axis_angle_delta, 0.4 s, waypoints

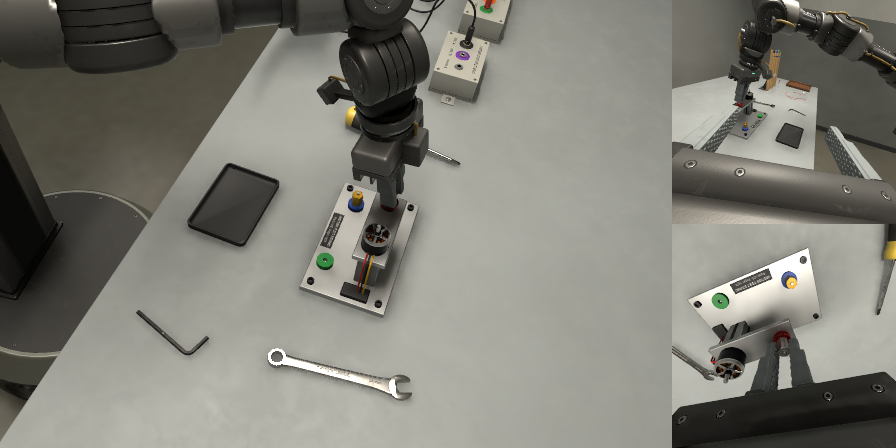R 722 -139 952, 21 3 -98, 23 97 8, 14. L 533 154 1069, 13 -99 -7, -99 -13 -4, 110. Camera 699 -660 1554, -5 60 -80, 97 21 10

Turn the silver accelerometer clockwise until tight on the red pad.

right position: 0.0 0.0 0.0; rotation: 0.92 0.38 -0.01 0.9; gripper: 3.0
left position: 0.0 0.0 0.0
